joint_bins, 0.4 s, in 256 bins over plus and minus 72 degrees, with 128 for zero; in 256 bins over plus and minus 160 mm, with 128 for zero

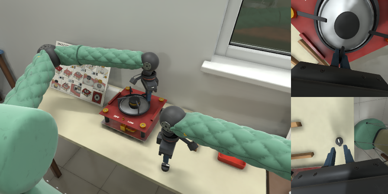R joints 112 41 -106 136 -80 77 163, 506 -81 90, 0 0 -100, -94 -33 0, 26. L joints 98 48 -90 113 97 -93 33, 704 181 122, 0 0 -100, 53 85 0, 6. Torso joints 461. Base. Camera 121 -279 731, 60 49 -63, 64 -76 2

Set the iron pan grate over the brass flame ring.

128 128 128 128 128 128 128 60 127 128 127 128 126 129 128 0 129 128 128 128
